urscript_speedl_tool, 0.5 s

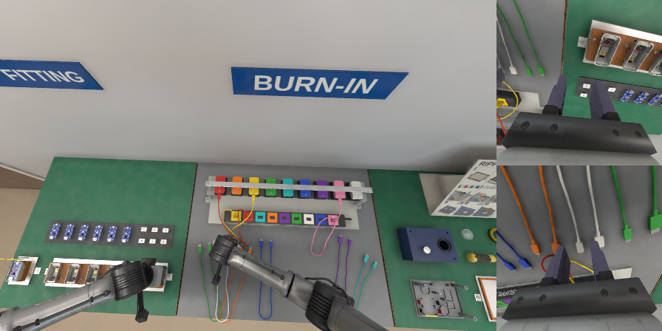R -77 894 -2, 1 100 1, -99 1 12, 34. L -305 788 -73, 0 100 1, -100 0 4, 38. Base. Head 0 69. Camera 941, 0 93 36, 100 0 0

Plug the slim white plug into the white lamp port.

speedl(in_tool([0.000, -0.002, 0.054, -0.01, 0.01, 0.04]), a=5) # right
rq_move(191) # right
speedl(in_tool([0.000, 0.000, 0.000, 0.00, 0.00, 0.00]), a=5) # left
rq_move(152) # left
set_base([0.000, 0.000, 0.000])
set_head([0.00, 0.00])
